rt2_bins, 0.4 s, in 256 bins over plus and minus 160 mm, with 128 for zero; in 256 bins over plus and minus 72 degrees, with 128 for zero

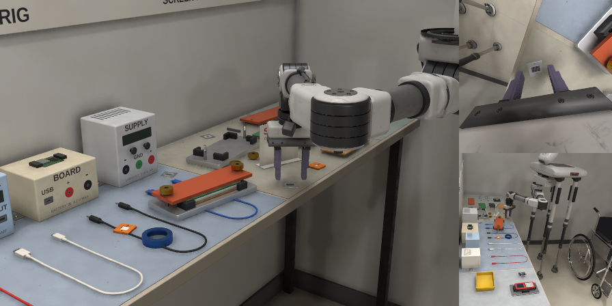R 559 -26 28, 1 1 -100, 96 29 1, 49. Base. Camera 349 1233 524, 26 -91 -33, -96 -27 -1

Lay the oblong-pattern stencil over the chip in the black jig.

0 129 128 119 127 129 128 149 128 128 128
